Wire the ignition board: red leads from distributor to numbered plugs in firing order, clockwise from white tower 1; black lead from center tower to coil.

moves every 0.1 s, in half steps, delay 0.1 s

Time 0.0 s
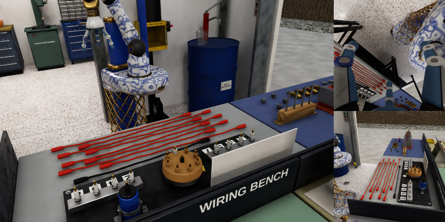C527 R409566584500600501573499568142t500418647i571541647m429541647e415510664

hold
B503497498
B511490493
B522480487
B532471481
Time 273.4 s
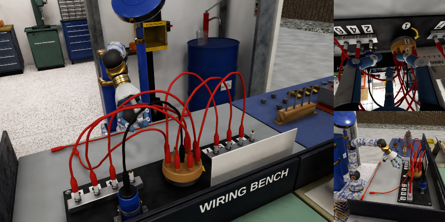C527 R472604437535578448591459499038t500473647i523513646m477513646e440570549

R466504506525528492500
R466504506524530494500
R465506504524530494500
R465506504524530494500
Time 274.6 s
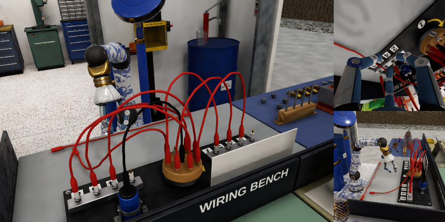C527 R451608441518594470565466432038t500473647i523513646m477513646e445572537

hold
hold
hold
R486502502506512499500
R471506504514526498500
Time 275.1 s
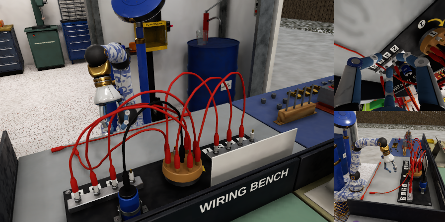C527 R451608441517594471564466431038t500473647i523513646m477513646e445572537

R464508502517534499500e514508472
R464508502518534501500
R467508503517534504500
R465510504517534504500
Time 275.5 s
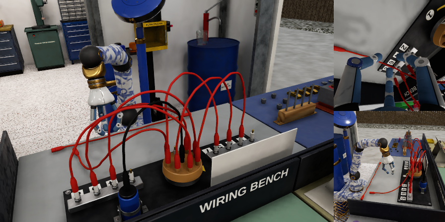C527 R444609442511597479545476414038t500473647i523513646m477513646e447574532

R465510504517534504500
R464508502515536505500
R464508502513536505500
R465508504513534505500
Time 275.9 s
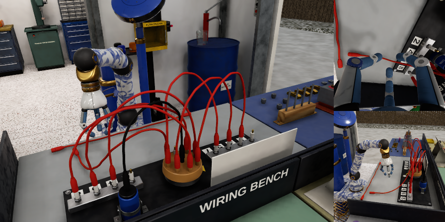C527 R436611443504599488521487403038t500473647i523513646m477513646e448576526

R467510503514534507500
R467510503514534507500
R465508504512536508500
R463510505511536511500
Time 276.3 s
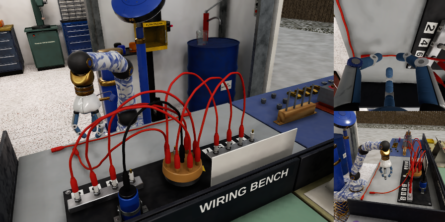C527 R429613444498600498497498400038t500473647i523513646m477513646e449578520

R465510504511534511500
R467510503511534511500
R467512503509534511500
R467514505510534513500
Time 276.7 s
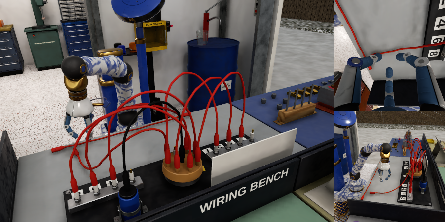C527 R421615445491599507471504404038t500473647i523513646m477513646e449581514

R466514506508534514500
R468516507508534514500
R471518508508534514500
R473520507507534517500
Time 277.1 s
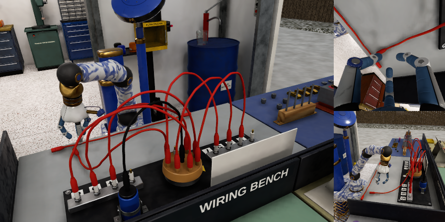C527 R414619447484597516448506415038t500473647i523513646m477513646e449584509

R475524508505534517500
R479526511505534517500
R483530512506532519500
R488532512505530517500
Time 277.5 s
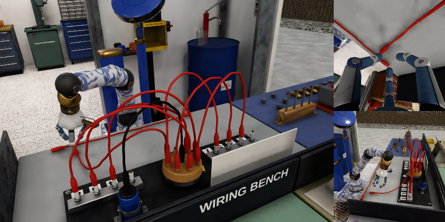C527 R409624449478594526427502431038t500473647i523513646m477513646e451586506

R490532513503526516500
R490532513501520513500e523506497
R492530512501510508500e520502500
R494526511
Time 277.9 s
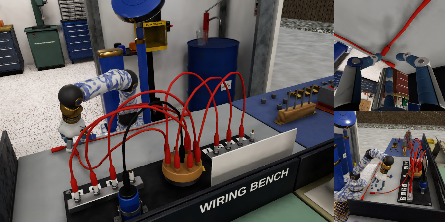C527 R406631452473591532417495445038t500473647i523513646m477513646e455588505

R497514508500500500500
hold
R499500498
hold
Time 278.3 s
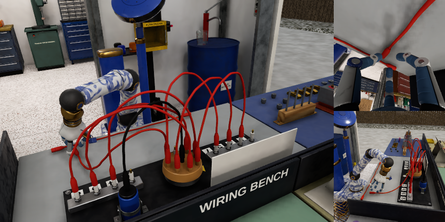C527 R406634453473591532417495445038t500473647i523513646m477513646e457587506

hold
Re485492506
Re473486514
Re467484514
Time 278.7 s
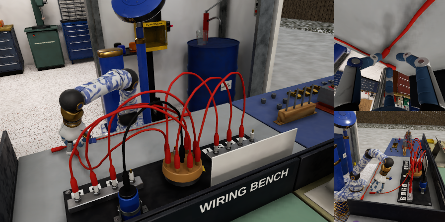C527 R406634453473591532417495445038t500473647i523513646m477513646e455587507

Re469486513
Re469488513
hold
Re487496505
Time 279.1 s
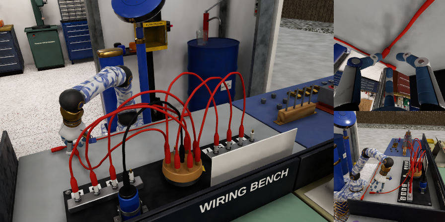C527 R405634453472590532417495445038t500473647i523513646m477513646e449584509

hold
hold
hold
R496510506500502500500
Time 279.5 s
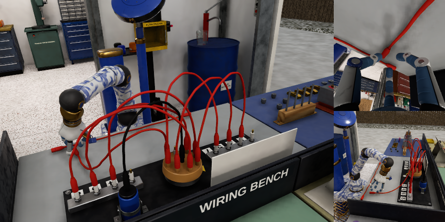C527 R406634453473591532417495445038t500473647i523513646m477513646e447583510

R493522514
R492532517
R491534515
R493528509
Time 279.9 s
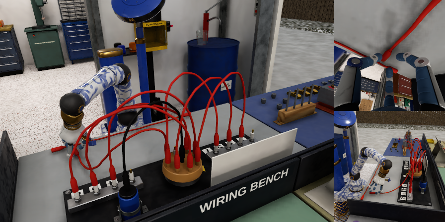C527 R404639456473590533416495446038t500473647i523513646m477513646e447582512

R496520506
R499510503
hold
Ri504501502
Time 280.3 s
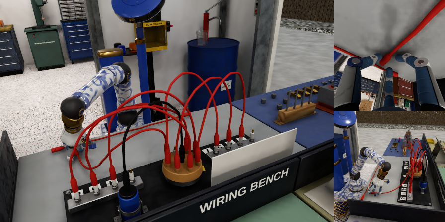C527 R403642457473591532416494446036t500473647i520513645m477513646e447582513

hold
R498504501t500503500i502500502m502499500
R498506501t500505500i499498501m504498500
R501510502t500505500
R501510502t500505500i499499502m504498500
R500510500t500505500i500499502m504498500
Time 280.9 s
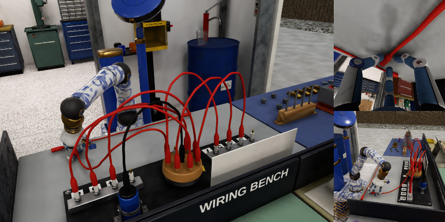C527 R403643457473591532416494446028t500477647i516511644m480512646e447581513

R498512501t500505500i501498502m504498500
R498512501t500505500i501498502m504498500
R498512501t500499500i505500502m504497500
Rm504497500
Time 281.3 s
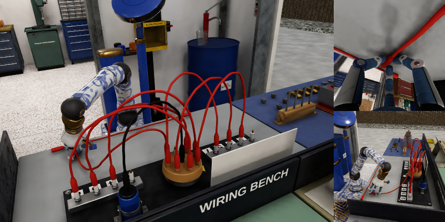C527 R404643457473591532416495445019t500482646i512510644m484510647e447582513

Rm505496500
Rt500506498i498496499m507495496
Rt500518492i484488490m521487485
Rt500528484i472482478m532481472
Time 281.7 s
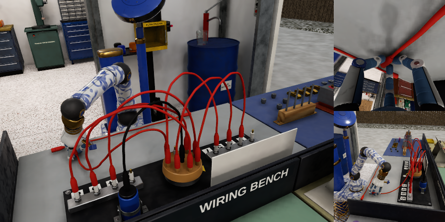C527 R403643457473591533416495446016t500482645i512509644m487509647e447582513

Rt500529482i471481475m531479471
Rt500528483i474480477m521479479
Ri475480477m518478481
hold
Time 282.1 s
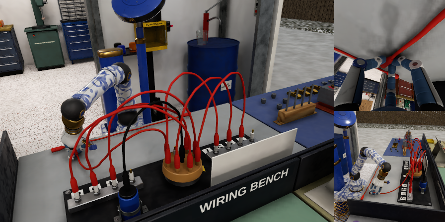C527 R404643457473591533416495445009t500484645i508508643m497509642e447582513

hold
R497500499i475479477m517477481
R497488499
R498468501496502500500t501528482m516476481
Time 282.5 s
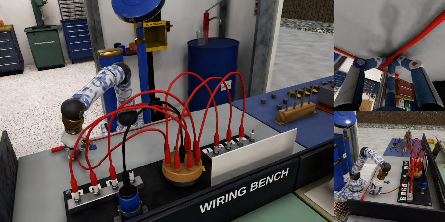C527 R403643457473591533416495445009t500483645i507508643m496509642e447582513

R500448500490500496500t501526484i480481481m513478485
R507436497483500490500t501521488i486484487m506481491
R518428490474500485500t501522488
R532432482469500483500t501527484i484483484m508480489
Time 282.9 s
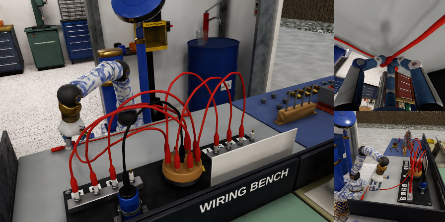C527 R405632456478594524416494446008t500482645i507507642m495507643e446580517

R543442473466500482500t501530481i481481482m512478486
R553454467466500482500t501533478i479480478m515476483
R559462464466500482500t501532479
R564466462466500482500t501531480
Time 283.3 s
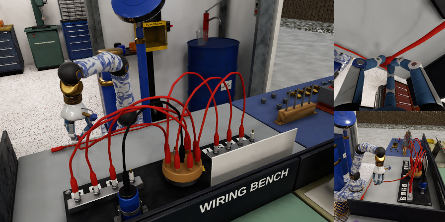C527 R414621449490600500415492448008t500482645i506507642m495507643e444576524

R563468460464500481500t501531480m514476483
R562468461464498481500
R562470461466498482500t501531480i480479479m513475484
R563470460466500482500
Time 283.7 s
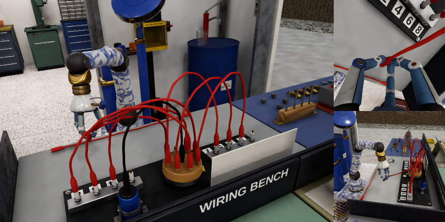C527 R428614440503597475414490450008t500482646i506507642m495507643e443574532

R563472460464500481500
R564472462464498481500t501531479i481479479m512475484
R565476459464498483500t501531479
R567480458464500483500t501532479i482479480m511475485
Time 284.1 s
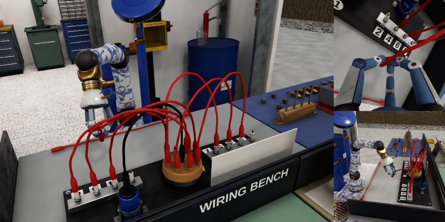C527 R442608431515587452413489452008t500482646i505507642m494507643e443572539

R565486459465500480500t501532479m510475485
R566494457465498480500t501532479
R565504453464498483500t501532479m510475486
R558516452464498483500t501532479i483479480m509475486
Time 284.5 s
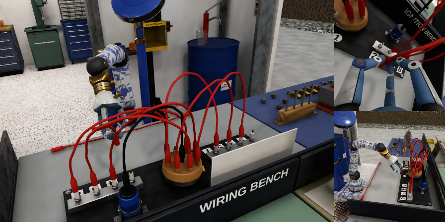C527 R456605421526570433411490455008t500482646i505507642m494506643e442571544

R543528453469500483500t501532478
R528534458475500487500t501532479i484478481
R517534464481500491500t501532479m508475487
R510528472488500497500t501532479
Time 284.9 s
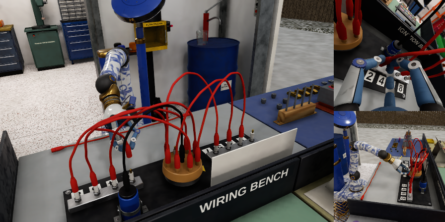C527 R465609411533551421410490457008t500482646i505507642m494506643e443571543

R506522478t501532479i485478482m507475488
R503512488t501527484i491479487m502481493
R502506495t501525486i493481490m500483495
Rt501525486
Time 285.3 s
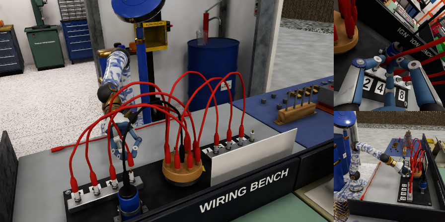C527 R466613407533548419410489457008t500482646i505507642m493506644e444572539

Rt501527484m502483494
Rt501528483
Rt501528483
Rt501527483
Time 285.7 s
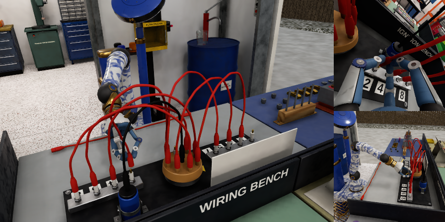C527 R466613407533548419410489457009t500482646i505507642m492506644e444572539

Rt501527484
R500502500t501527483
R498508501500498504500t501527483
R498512501501496508500t501527483
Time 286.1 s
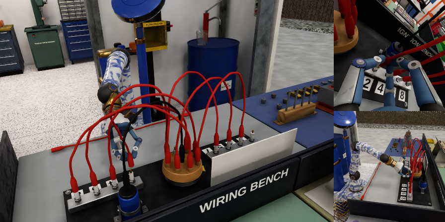C527 R466614407533548419410489457009t500482646i505507642m492506644e444572539

R498512501501496508500t501527484i493481490
R498512501500498504500t501527484
R498512501t501527484
R500512500t501527483
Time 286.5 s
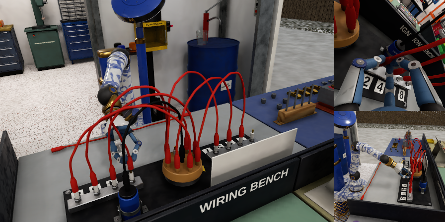C527 R466617408533550420412485455009t500482646i505507642m492506644e445572538

R500514500t501527483i494481490
R500514500t501528483
R500514500t501527484
R500516500t501529481i490479487m506481491
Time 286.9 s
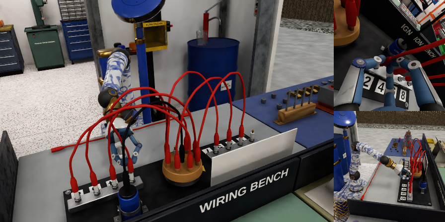C527 R466619408533550420412485455009t500482645i505507642m492506644e445572538

R502518499t501532478i487477483m509479488
R501522497t501533477i484476480m512478485
R501524497t501532478m511477486
R501520497t501532478
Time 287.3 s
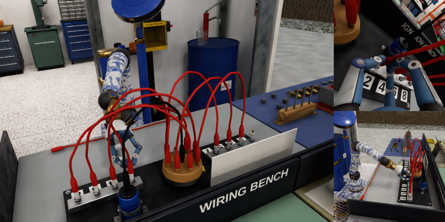C527 R465621408533549419412485455008t500482645i505507642m493506644e445572538

Rt500529482i477482477m528482473
hold
hold
hold
R501508497
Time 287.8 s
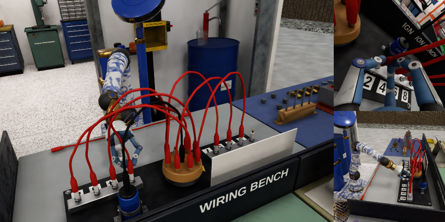C527 R466621408533549419412486455008t500483645i505509642m494508644e445572537

R499502498
R499498498
R499496498
R499496498
